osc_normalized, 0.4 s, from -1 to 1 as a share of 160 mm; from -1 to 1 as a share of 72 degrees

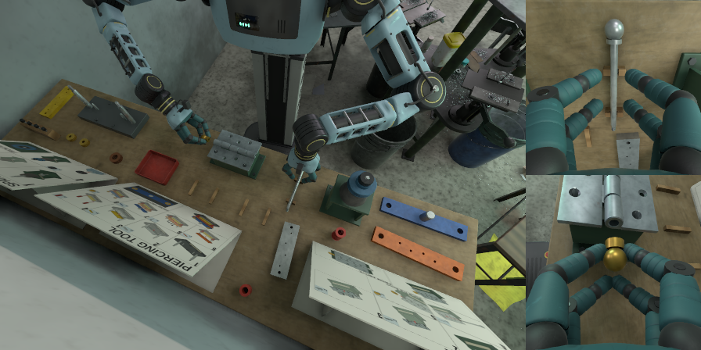R 358 -160 869, 26 73 -64, 96 -15 22, 13, tips 19 -13 131, 19 16 131, -19 5 129, -19 -7 129. L 404 189 871, 0 0 -100, 13 99 0, 22, tips 19 19 131, 19 -19 131, -19 -19 131, -19 19 131. Base. Camera 732 183 1558, -39 -14 -91, -26 96 -4

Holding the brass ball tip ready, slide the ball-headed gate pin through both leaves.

[0.000, 0.000, 0.000, 0.000, 0.000, 0.000, 1.00, 0.000, 0.000, 0.000, 0.000, 0.000, 0.000, 0.000, 0.000, 0.000, 0.000, 0.000, 0.000, -0.001, 0.003, -0.235, 0.000, 0.000, 0.000, 0.61, 0.000, 0.000, 0.000, 0.000, 0.000, 0.000, 0.000, 0.000, 0.000, 0.000, 0.000, 0.000, 0.000, 0.000, 0.000]
